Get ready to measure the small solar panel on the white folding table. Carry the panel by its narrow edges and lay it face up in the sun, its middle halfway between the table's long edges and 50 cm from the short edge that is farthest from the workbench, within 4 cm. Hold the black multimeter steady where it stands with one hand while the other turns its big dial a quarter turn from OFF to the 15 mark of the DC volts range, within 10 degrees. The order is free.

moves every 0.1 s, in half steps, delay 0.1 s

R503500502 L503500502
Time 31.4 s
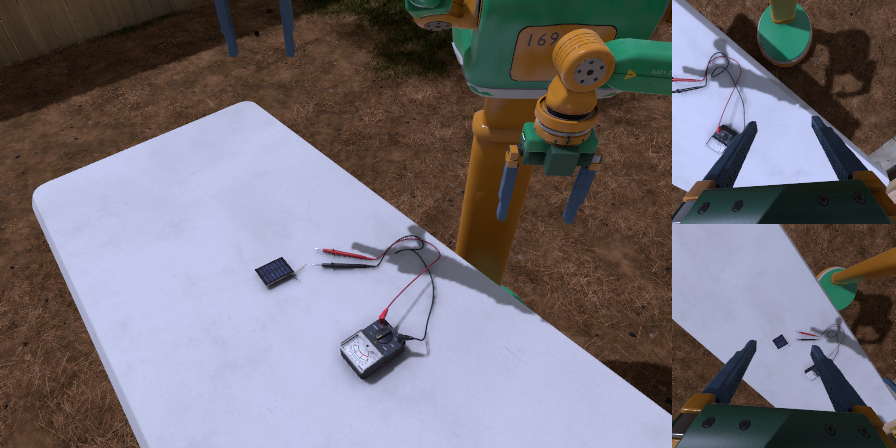C544 R465583431500600500599500487080e509537410 L562625376500600500599500486080e614571379

R503500502500498500500
R501500498500494500500
R499502494499484502500
R496506489500472503500e496510492
R494510485500460503500e494516488
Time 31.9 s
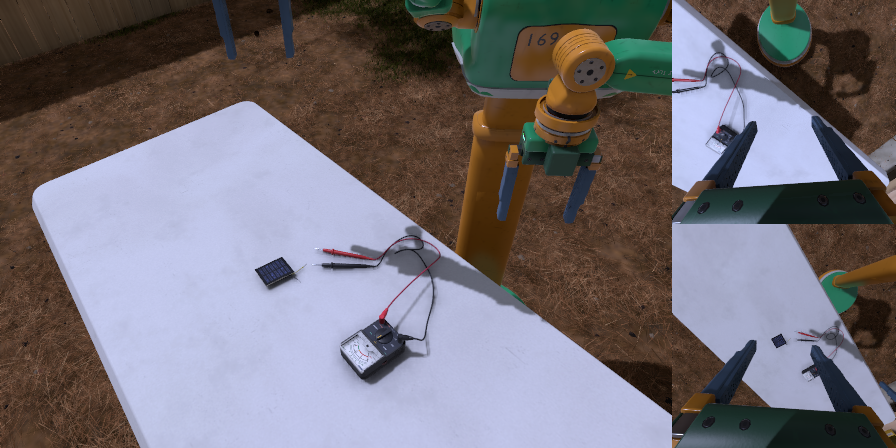C544 R464583430500600501600500499080e510537409 L563625376500600500599500486080e614571379

R492514481500448503500e494518488
R490518477500438503500e496518486 L502500501
R491520473502428501500e496522486
R489524468502420501500e497524485
R489528466500412503500e495528483
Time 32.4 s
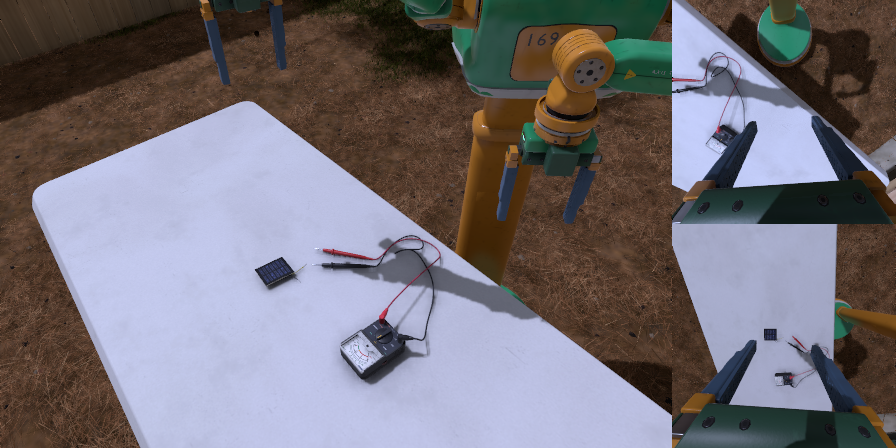C544 R461589422498600502582501557080e509543405 L562625376500600500599500486080e614571379

R490530464499406502500e495530483
R491534463499400502500e495532483
R491538463499394502500e495534483
R493542464499392502500e497536485
R495544465499390502500e498538486
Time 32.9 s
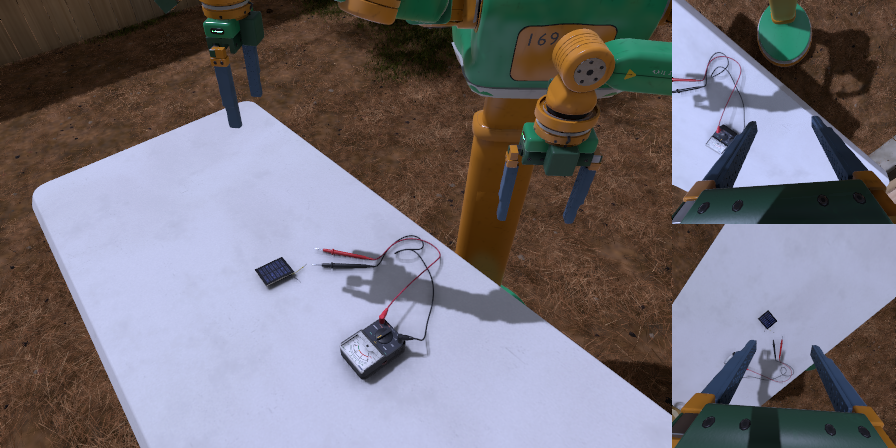C544 R458599412497600500502500600080e508552400 L562625376500600500599500486080e614571379

R497546465499390502500e497540488
R501548467499392502500e500540487
R502548471497394500500e496536492
R503546474496398499500e497536495
R503546477494402501500e495536496
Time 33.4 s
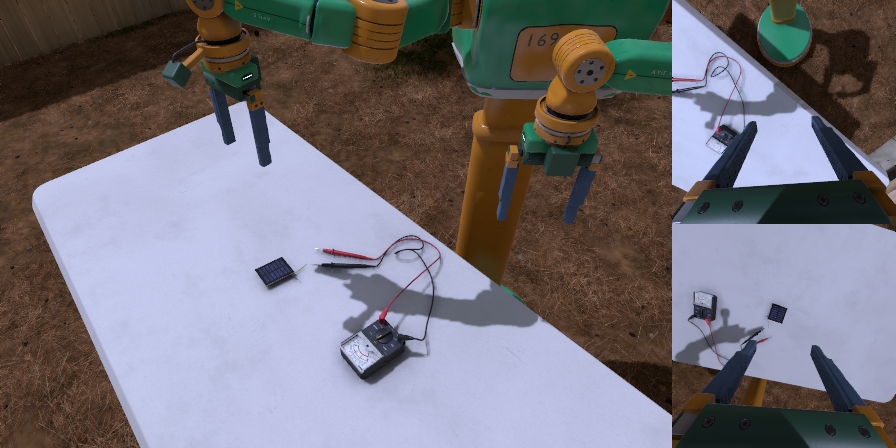C544 R457612403500600497417501555080e507562398 L562625376500600500599500486080e614571379

R506546479494406501500e498534496
R508542483494414501500e500534497
R508538486496422502500e500534497
R507534488494430501500e497526500
R506530492494440501500e496522502 Le498502499
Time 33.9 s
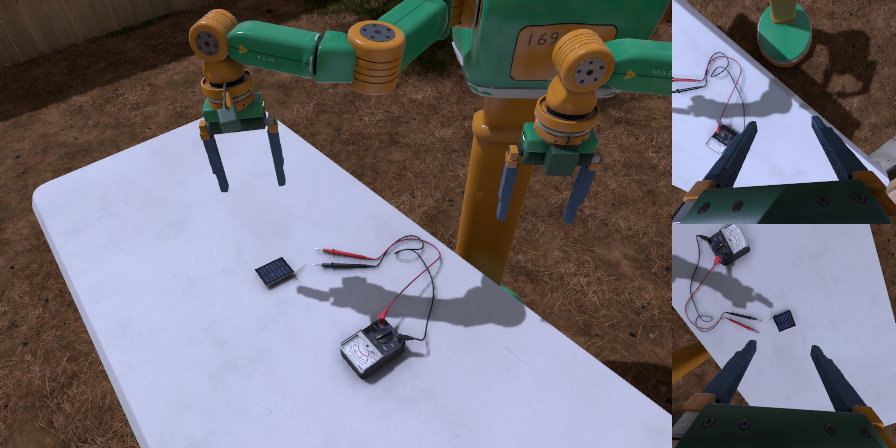C544 R458623398503600494402502480080e507571397 L562625376500600500599500486080e614571379

R507524495494450501500e502520501
R508520496496460502500
R507514498497470500500
R504508501498482499500
R503504502500492500500
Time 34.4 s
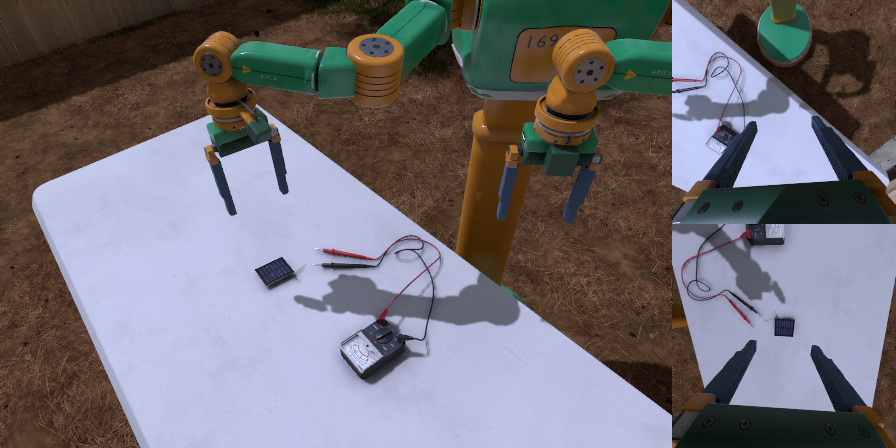C544 R459629397505600493414501448080e507574397 L562625376500600500599500486080e614571379

R502500501
hold
hold
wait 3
R506498505
hold
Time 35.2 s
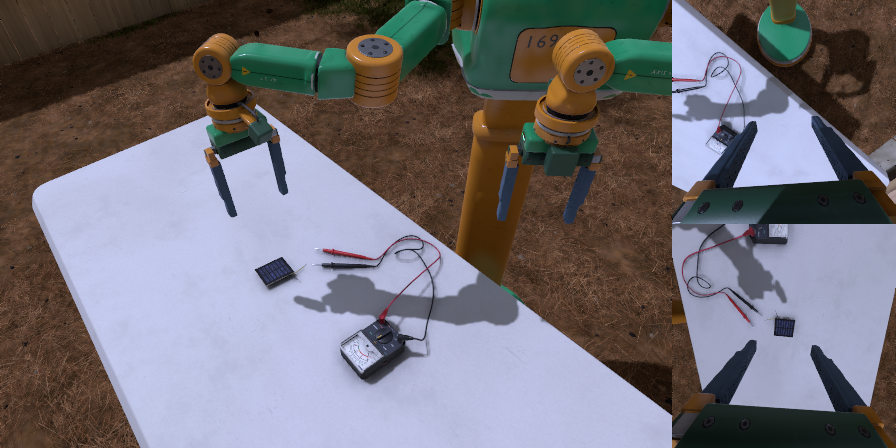C544 R459629397505600493415500448080e507574397 L562625376500600500599500486080e614571379

hold
hold
hold
R502506501 L503508502
R502518501e499522502 L503520502e497520500
R503532502e499538502 L503532502e497534500
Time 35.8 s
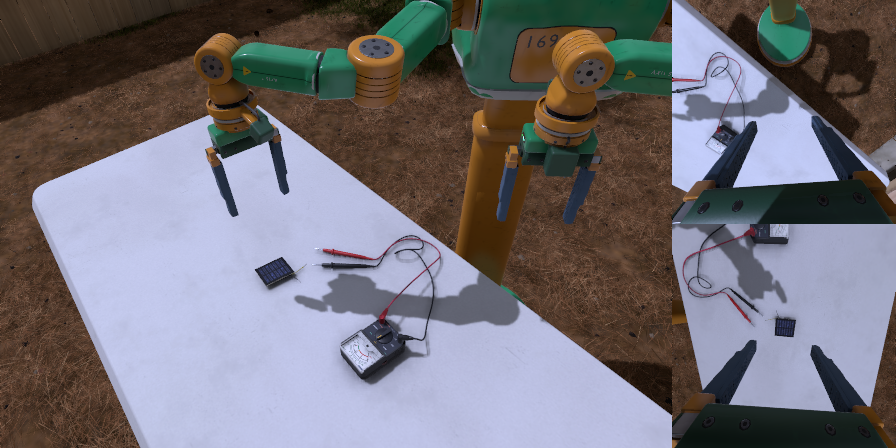C544 R459630397505600493415500448080e507576397 L563626376500600500599500486080e614573379

R503542502e499546502 L502542501e497544500
R502548501e499546502 L502550501e497546500
R502548501e500544500 L503548502e499546502
R503546502e500544500 L503546502e500544500
R503540502e500544500 L502542501e497544500
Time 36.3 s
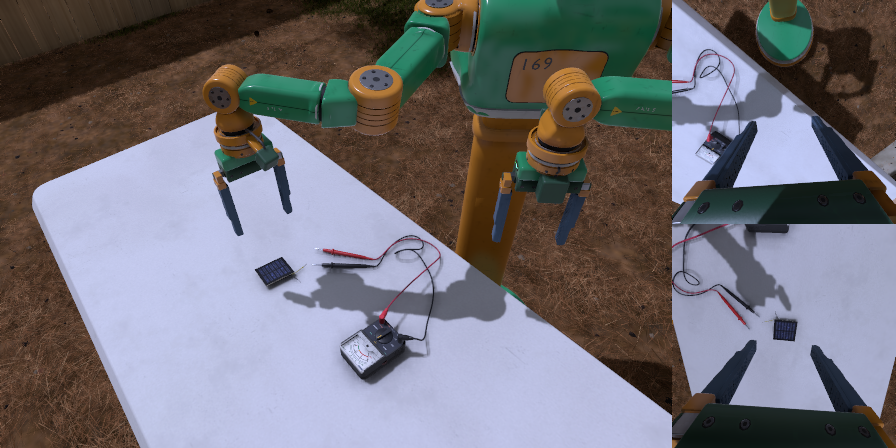C544 R459642397505600493415500448080e508589397 L563638376500600500599500486080e614585379

R503542502e499546502 L502544501e497546500
R503540502e499542502 L503540502e497542500
R503536502e499536502 L503536502e498536499
R502532501e499534502 L503534502e497534500
R502528501e499532502 L502530501e497530500
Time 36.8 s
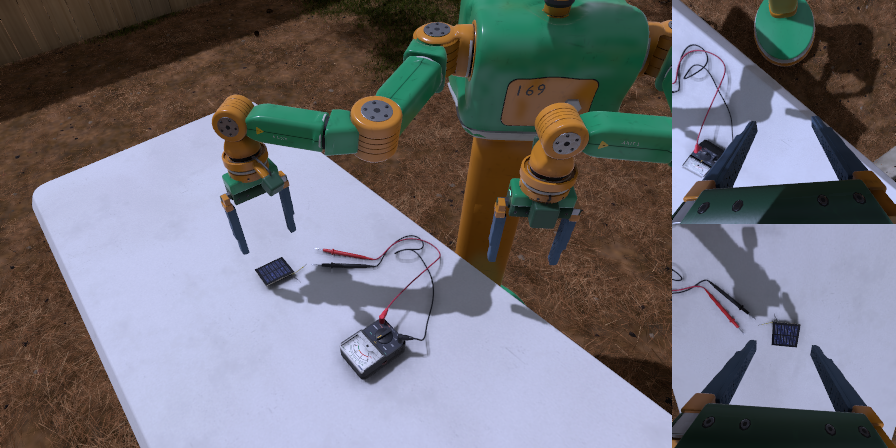C544 R459653397505600493415500448080e507599397 L563649376500600500599500486080e614596379

R503528502e500530500 L502528501e497530500
R503534502e500536500 L502534501e497536500
R502538501e499540502 L503538502e497540500
R502534501e499536502 L503536502e498536499
R503532502e500536500 L502534501e497534500
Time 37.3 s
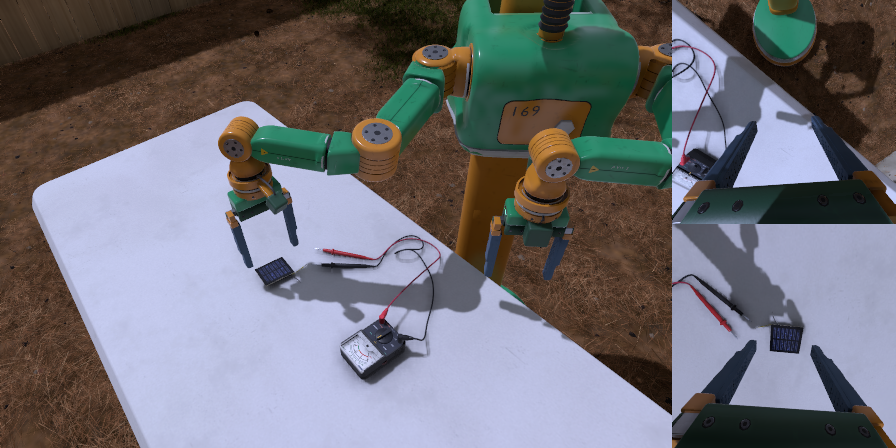C544 R459662397505600493415500448080e507609397 L563658376500600500599500486080e614605379

R503526502e500534500 L502526501e497534500
R502516501e496524502 L502514501
R502504501e499510502
L503502502
hold
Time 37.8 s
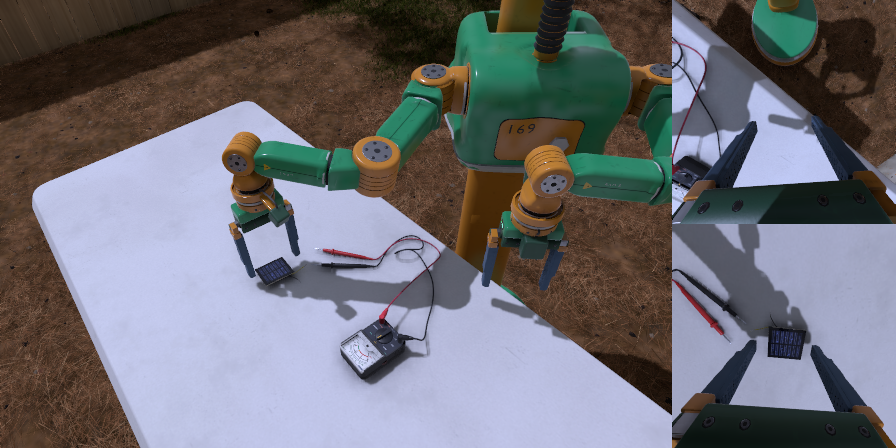C544 R459667397505600493415500448080e507613397 L562663376500600500599500486080e613610379

hold
hold
R502508501
R499516502499500502490
R496522502
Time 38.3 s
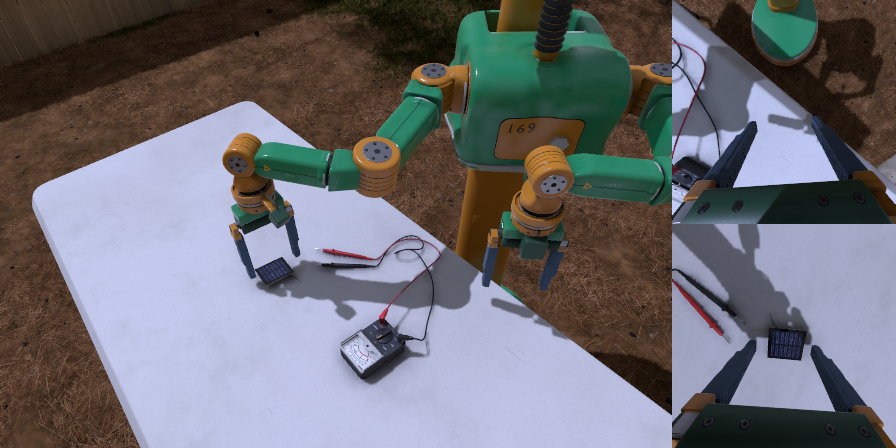C544 R459669397504600493415500448079e507614397 L563663376500600500599500486080e614610379

R499524502
R499518502
R502508501
hold
hold
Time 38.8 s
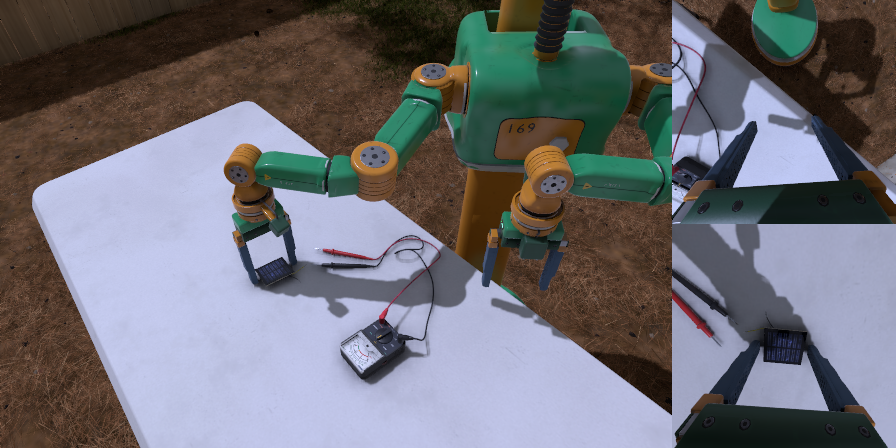C544 R458673397504600493415500448070e507616397 L563663376500600500599500486080e614610379

R502500501
R502500501500500500484
hold
hold
hold
R503492502
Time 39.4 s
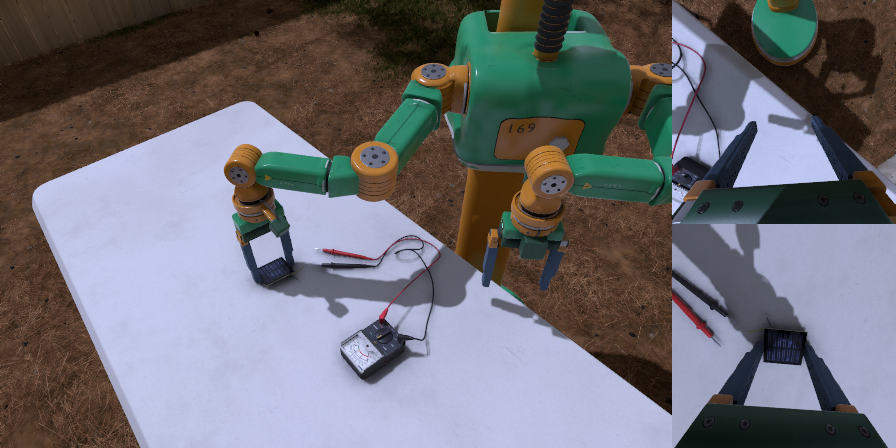C544 R458673397504600493415500448058e507616397 L563663376500600500599500486080e614610379

R503482502500500500495
R502476501
R502478501
R502484501
hold
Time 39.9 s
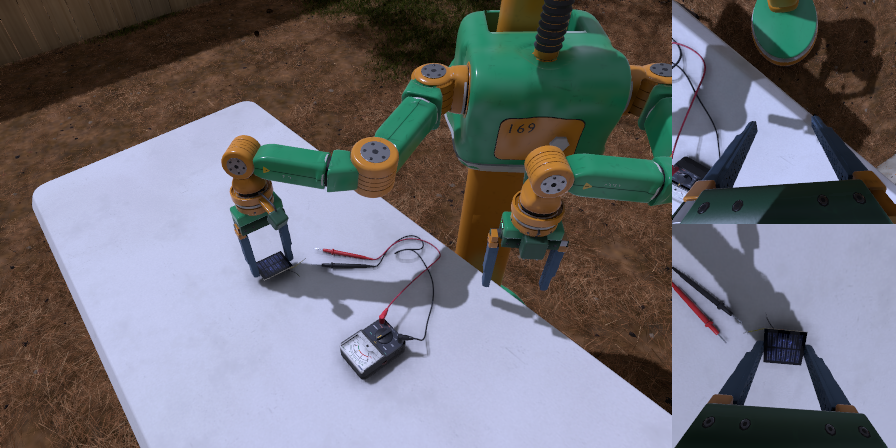C544 R458668397504600493415500448058e507614397 L563663376500600500599500486080e614610379

hold
hold
R489498517 L502500504500532500500
R475496534 L503500502500564500500
R455496556 L502500501500586500500
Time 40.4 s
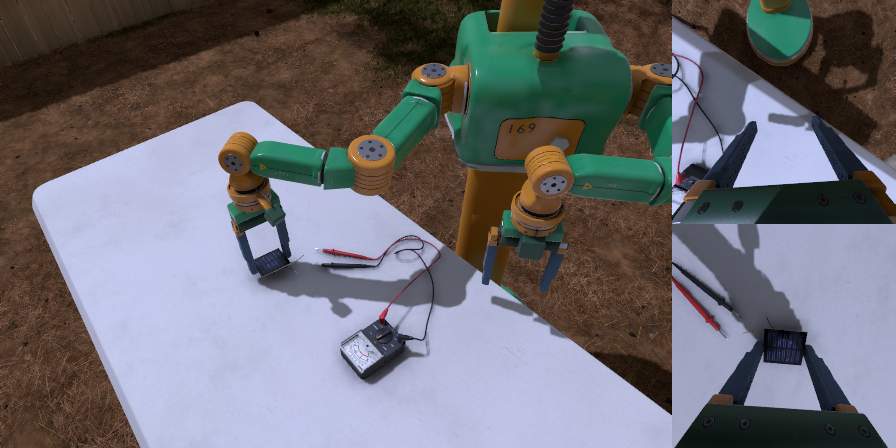C544 R456668400505600493415500448058e503613399 L563663376500600500593500464080e614610379

R440496570 L502500501500600500500
R437500573 L500500503500608500500
R444506568 L502500501499608502500
R461518549 L504500501499606502500
R476526530 L504500501500606500500
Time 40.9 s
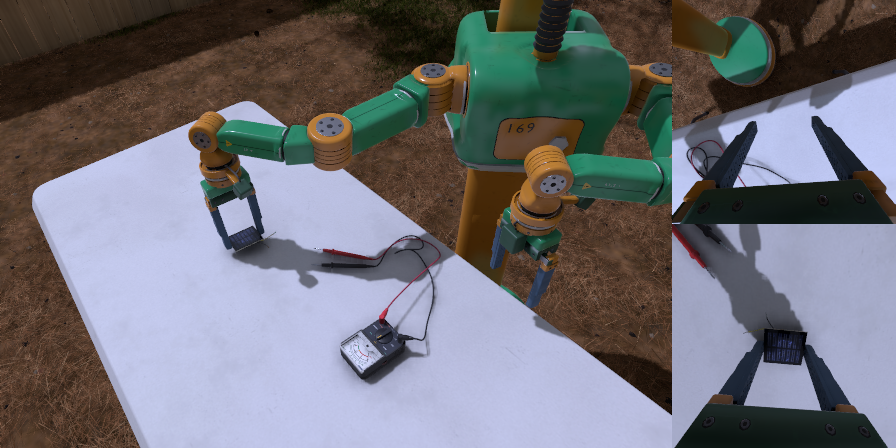C544 R441669417505600492415501448058e489612415 L562663376499600500523500403080e614610379

R489522514 L503500500500594500500e493492499
R498512506499500502512 L502500501500576500500
L503498502500544500500
L502498501500516500500
L502500501
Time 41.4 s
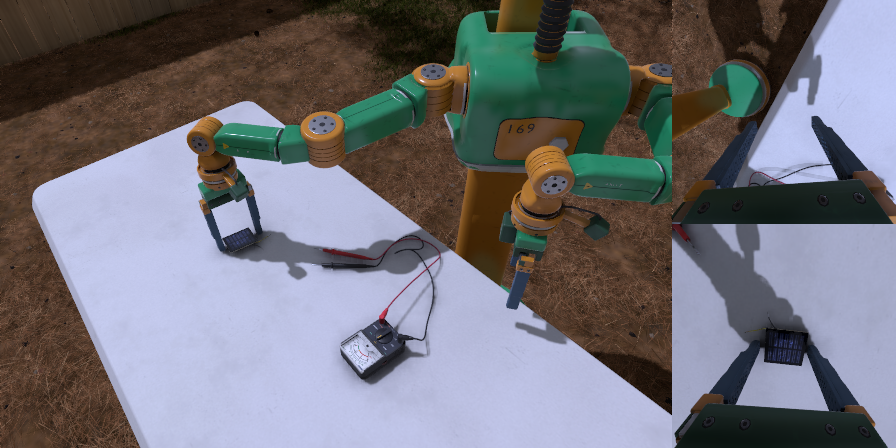C544 R439673418505600492415500448070e488614417 L563663376500600501467501406080e614609379

hold
hold
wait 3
L505500504
hold
hold
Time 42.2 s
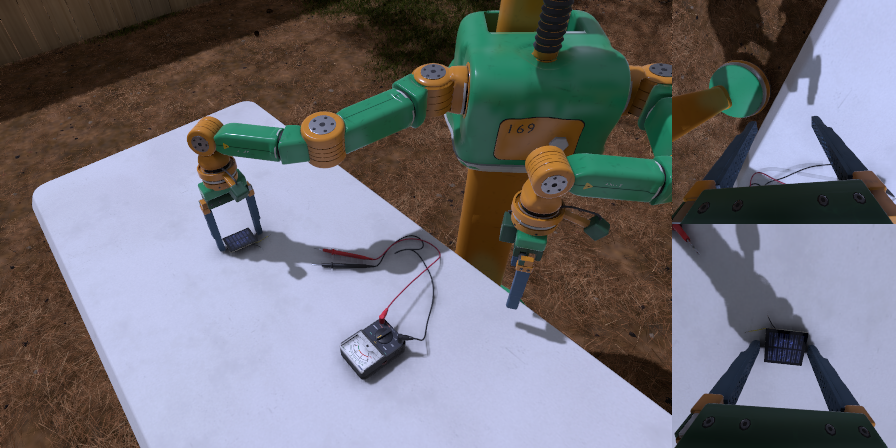C544 R439673418504600492415500448070e488614417 L563663376500600501467501406080e614609379

hold
R504490501 L502498501500524500500
R506480499 L502498501499552502500
R509474495 L503500502499570502500
R513474490498500499500 L503500502500578500500
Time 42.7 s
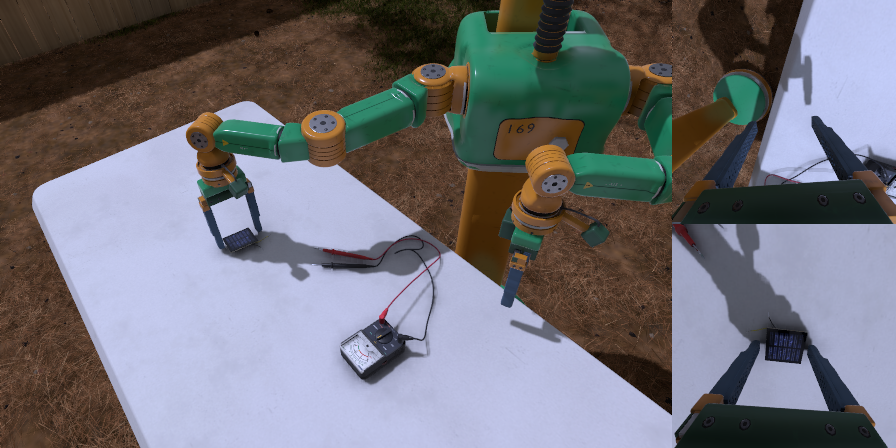C544 R440669418504600492415500448070e488612416 L563663376500600500439500421080e614610379

R519472482495500496500 L502500501500584500500
R527470473494500495487 L502500501500584500500
R535472466494498495500 L503500502500584500500
R538474461491498495500e522478472 L503500502499584502500
R542478457491498495500e524468470 L502500501499574502500
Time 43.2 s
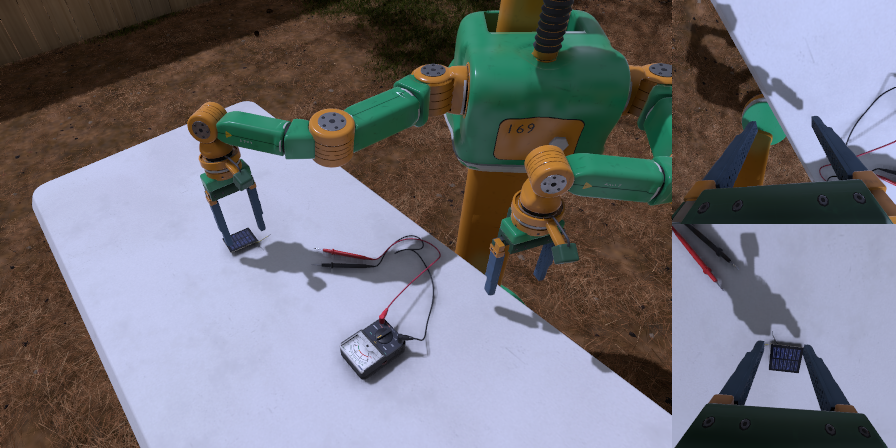C544 R447662410508599487415499447057e493608409 L563663376500600500401500487080e614610379

R545482456492498494500e527464473 L500498503499562502500
R546486455491498493500e526468477 L492494501495538503500
R544488454491498493500 L480486499489518507500
R544492454491498493500 L468478498481514511500
R544494454491498493500 L457474496475516516500
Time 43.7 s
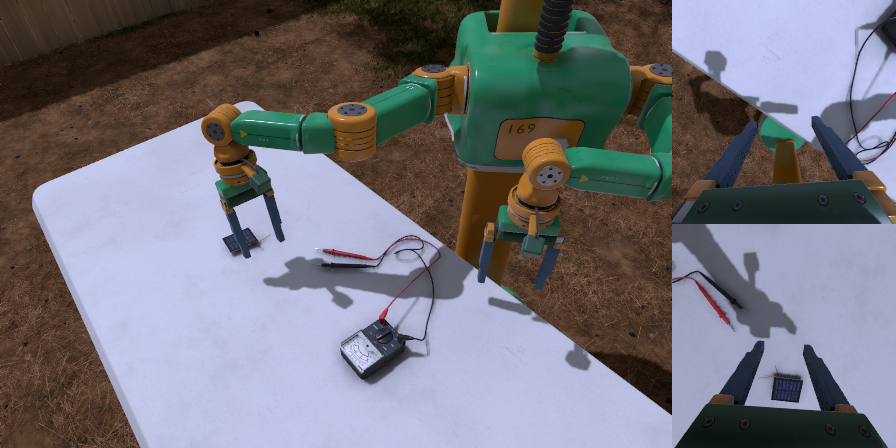C544 R458659397513597479416500446057e501601402 L559660376495600493402497522080e612608379

R546496455491498493500e525482484 L450478496474518517500
R546496455491498493500 L448484495474518517500
R546496452491498493500 L451492494474518517500e489492504
R546498452491498493500 L450498496472518519500
R547498453491498493500 L450500496472520519500
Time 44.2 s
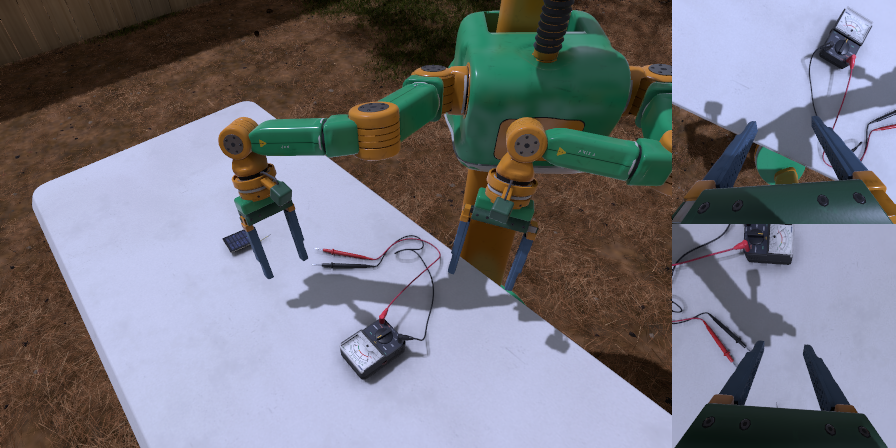C544 R470658384520594471417500444057e509598397 L544657374477593470409491540080e608605381

R544498454489498494500 L450500496472520519500
R544498454488498493500 L450498496472518519500
R544498454489498491500 L450498496472518519500
R546498455491498493500 L450500496472520519500
R547496453491498493500 L450500496472520519500
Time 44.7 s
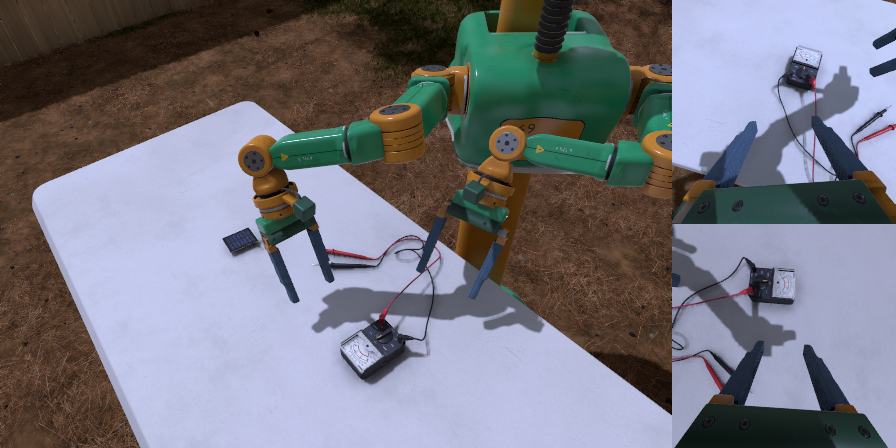C544 R481658370526590464418500443057e517597394 L530657373457578454419490558080e604607382

R544498454491500493500 L450500496475520519500
R543498455489498494500 L450500496474520517500
R542502457489498494500 L450500496472518519500
R540504460491498493500 L450500496472518519500
R533504468492498494500 L450502489472520519500
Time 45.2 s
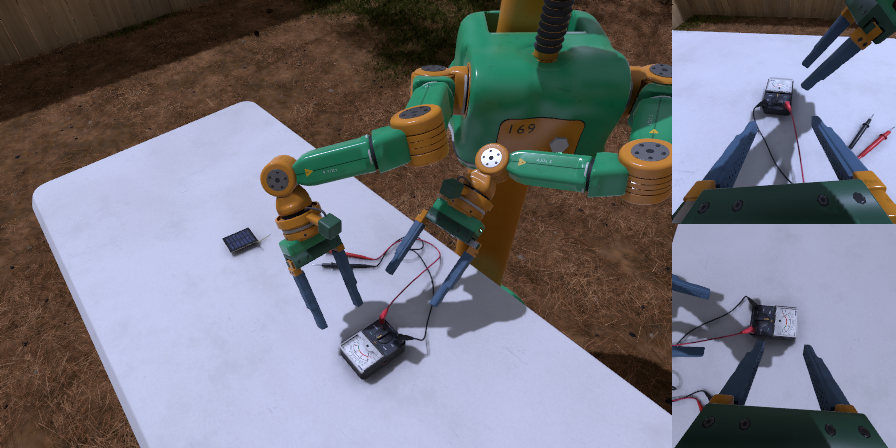C544 R493658358531585457419500441057e524597392 L516657371437557446432494573080e600612384

R526504474492500497500 L454506487474520517500
R519504482494500498500 L467508487482514514500
R514504488497500498500 L480508489487510510500
R509502495 L491504493
R506502499498500499500
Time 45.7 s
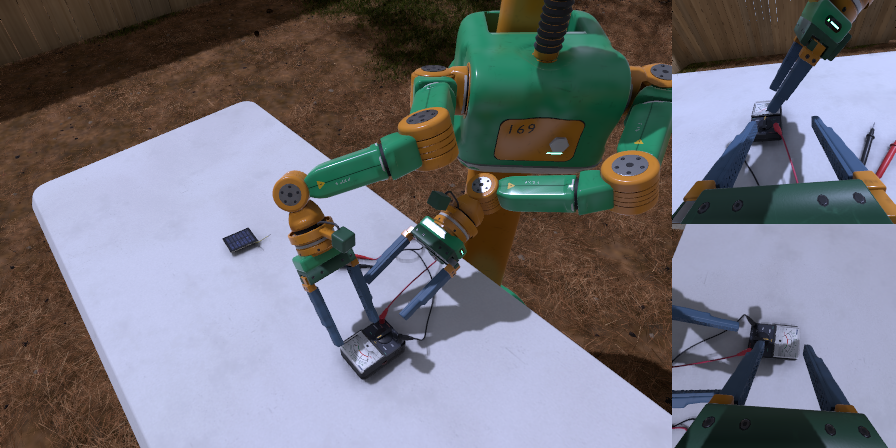C544 R497660353533582454419500441057e526598391 L507659368426541447442500581080e598618385

L503500500
hold
R502498501
hold
R502500501 L502500501
R500506500 L498502499
R498512499 L495506496500502500500
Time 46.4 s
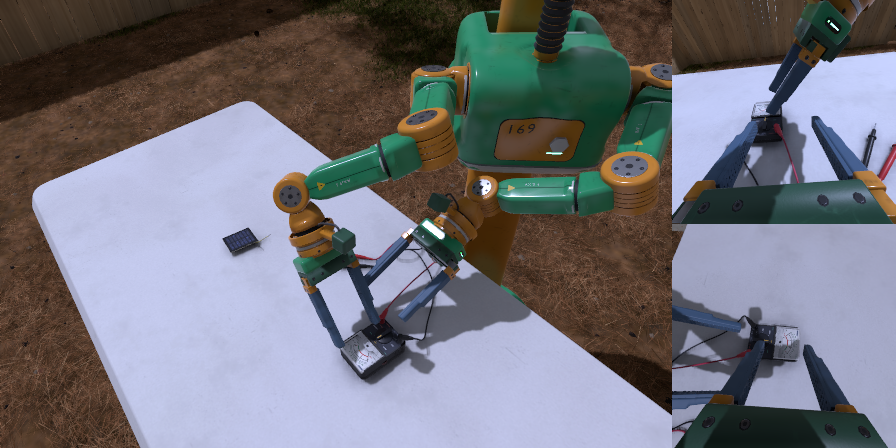C544 R497660353534582453419500441057e525599391 L507659368426541447442500581080e598618386

R497518498 L494508495
R497524500 L494506495
R499520502
R502512501 L500500503
hold
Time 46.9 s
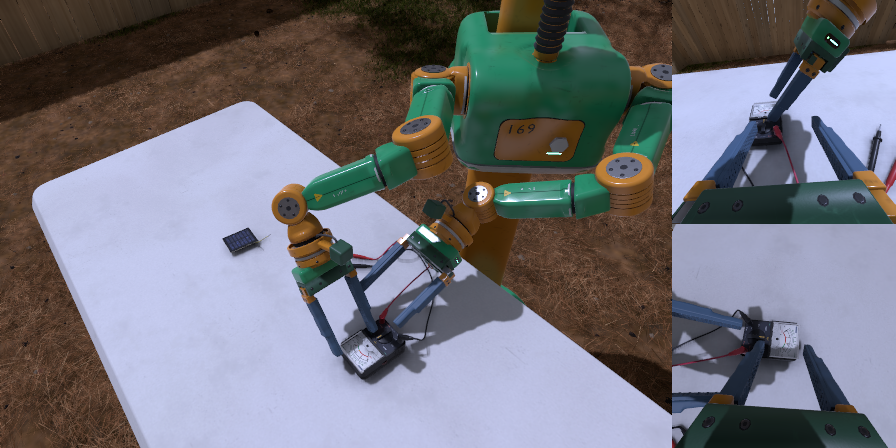C544 R496665352534582454419500441057e524602391 L505660366426541448442500582080e597619386

hold
R502498501499500502483
hold
R502500501500500500500
hold
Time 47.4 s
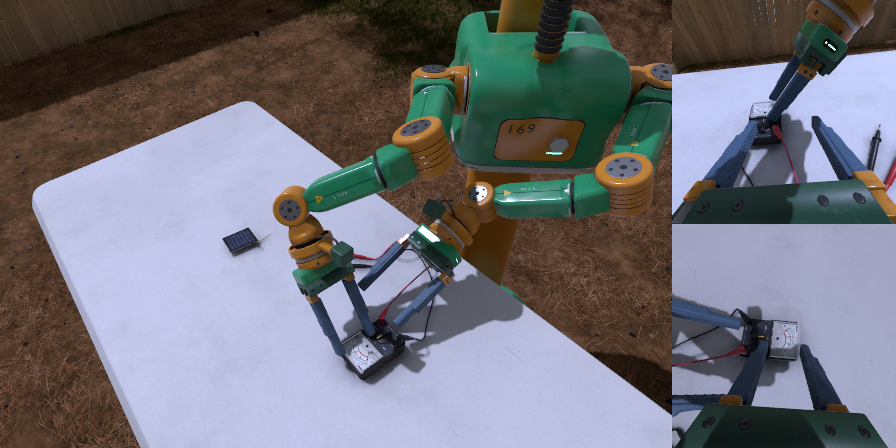C544 R496666352533582453419499441047e524602391 L505660366426541448442500582080e597619386

hold
R502500504500500500492
hold
hold
hold
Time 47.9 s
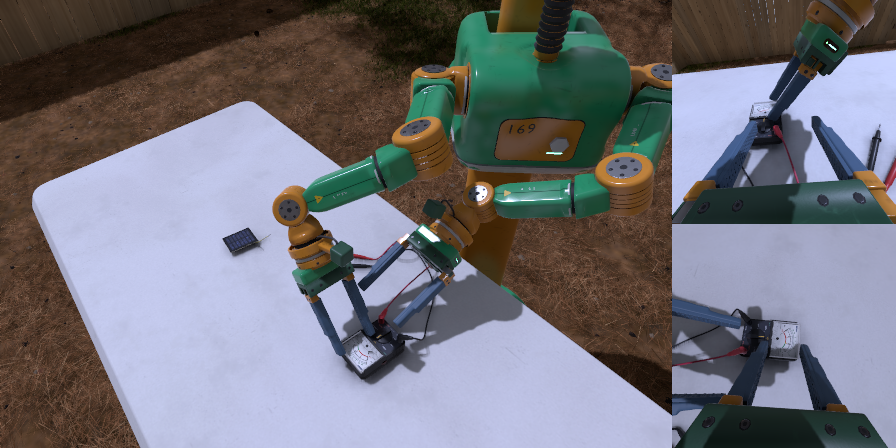C544 R496666352534582453419500441046e524602391 L505660366426541448442500582080e597619386

L500504497
L497510495
L493514492
L493514492
L497512495e497522508
L498508499e501520506
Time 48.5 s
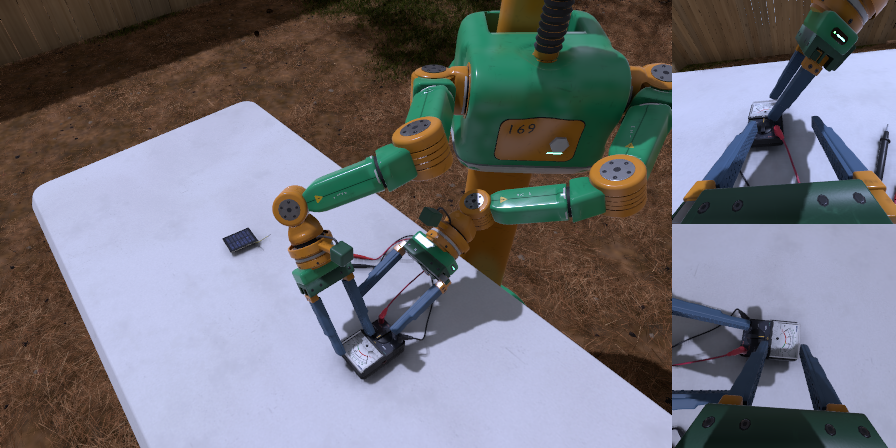C544 R496666352534582453419500441046e524602391 L504664364426541448442500582080e596622388

L499504502e499512504
L498500506
L498500509
L495500509500500500500
L495500509
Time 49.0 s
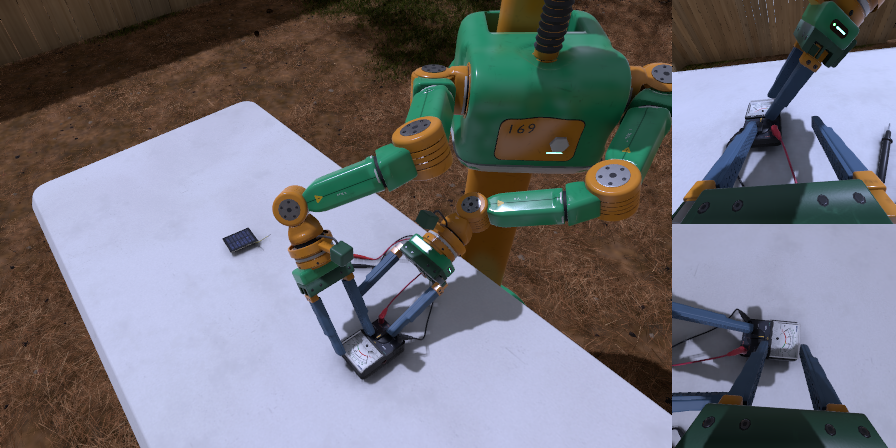C544 R496666352534582453419500441046e524602391 L503664365426541447442500582080e595624389

L493500509
L492500507e497512508
L496500505e499516507
hold
L503500500
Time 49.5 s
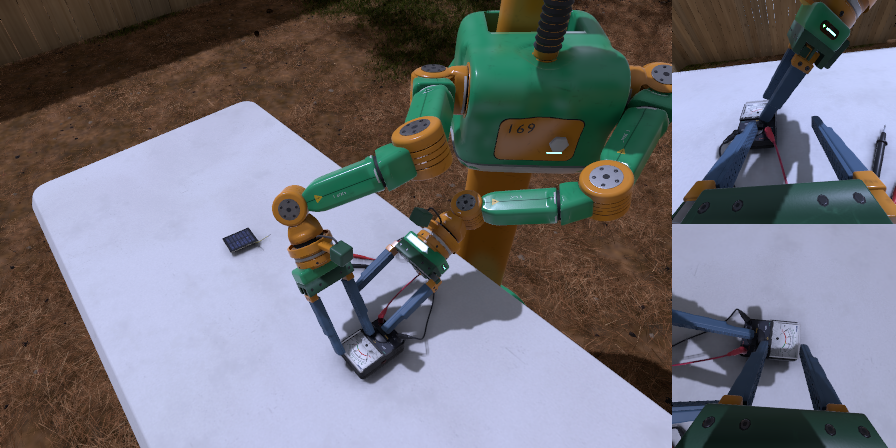C544 R496666352534582453419500441046e524602391 L501664367426541447442500582080e594626390

hold
hold
R503498500500500500511 L509494502
L516484505
R502496501 L533468513
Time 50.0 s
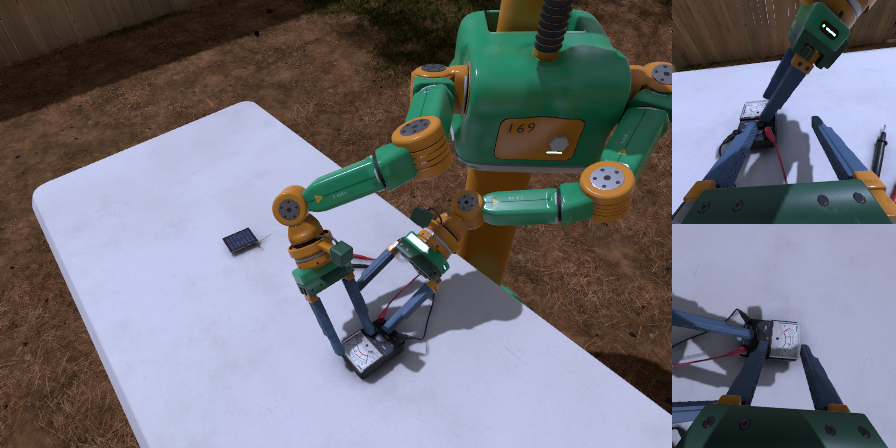C544 R496666352534582453419500441057e524602391 L502664366426541447442500582080e596625389

R502494504 L548452523
R502488504 L562442534
R499482507 L569442539
R493468515 L559450534
R484454526 L543464526
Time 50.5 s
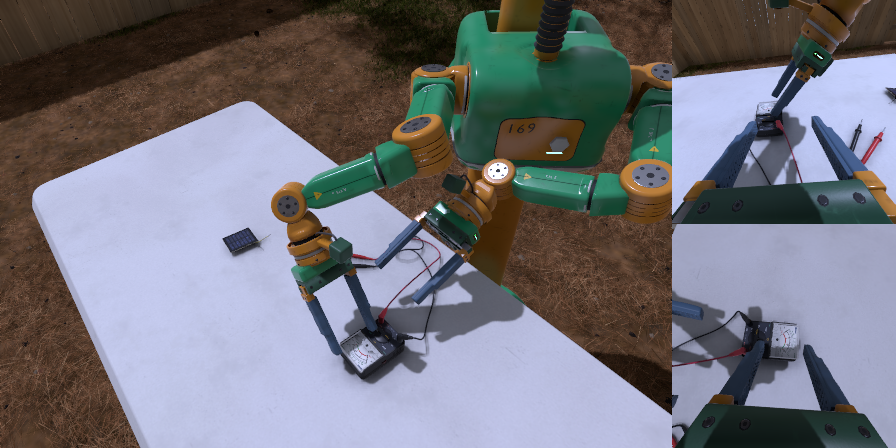C544 R495662353534582453419500441057e524599391 L516650374425541448443500582080e607618382

R477444535 L523482516
R473442540 L508494506
R478454534
R486468524e483480512
R494484513e490484510
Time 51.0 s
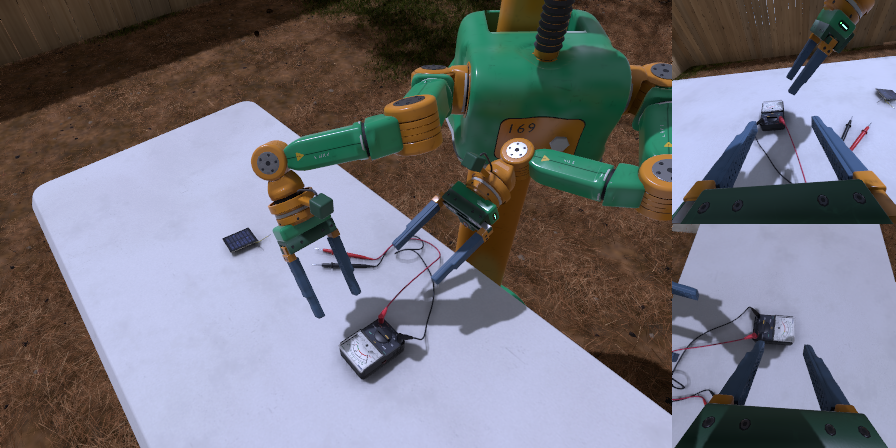C544 R489649361534582453419500441057e520592394 L520647376426541448442500582080e608617381

hold
R502498501
hold
hold
hold
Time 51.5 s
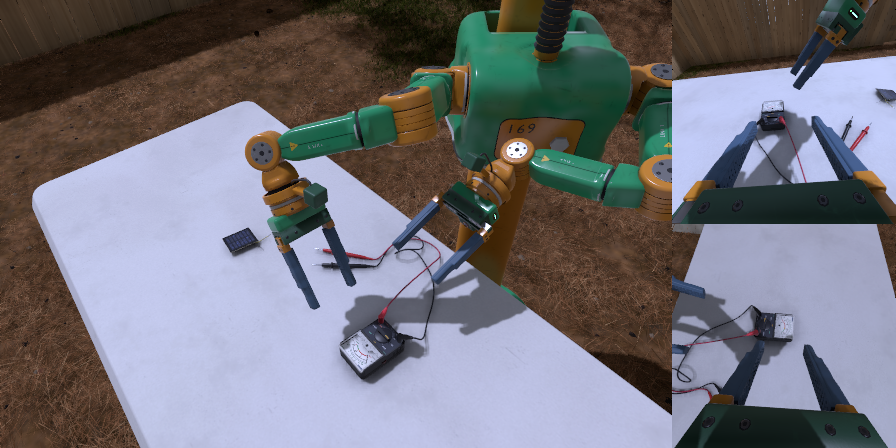C544 R488648362534582453419500441057e519591395 L520647376426541447442500582080e608617381

hold
hold
hold
hold
hold
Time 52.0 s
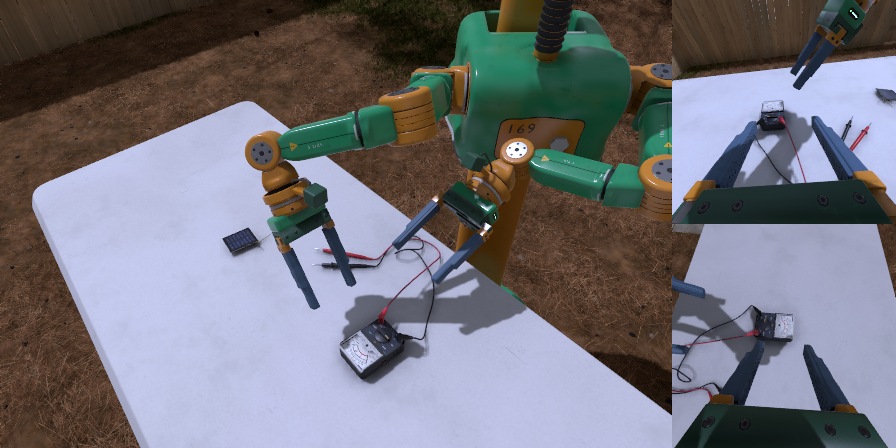C544 R488648362534582453419500441057e519591395 L520647376426541447442500582080e608617381

hold
hold
hold
hold
hold
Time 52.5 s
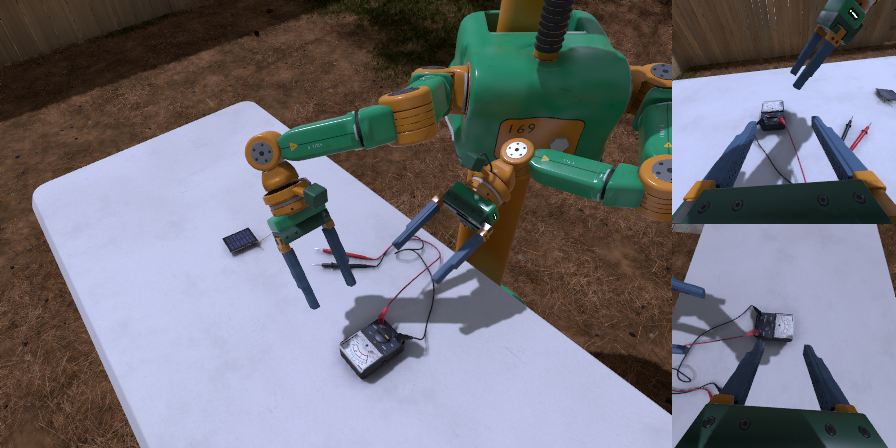C544 R488648362534582453419500441057e519591395 L520647376426541447442500582080e608617381

done
